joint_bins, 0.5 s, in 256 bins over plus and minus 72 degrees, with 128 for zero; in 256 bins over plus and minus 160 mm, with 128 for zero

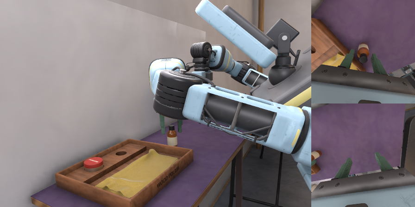R joints 153 62 -83 114 -66 111 -108, 437 -310 152, 0 0 -100, -25 -97 0, 70. L joints 145 1 -89 76 106 -95 14, 516 -63 76, -1 1 -100, -89 -46 0, 50. Torso joints 220. Base. Camera 289 733 327, 33 -93 -18, -94 -32 -6

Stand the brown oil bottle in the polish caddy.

128 128 128 128 128 128 128 162 124 128 126 130 125 131 129 0 128 128 128 128
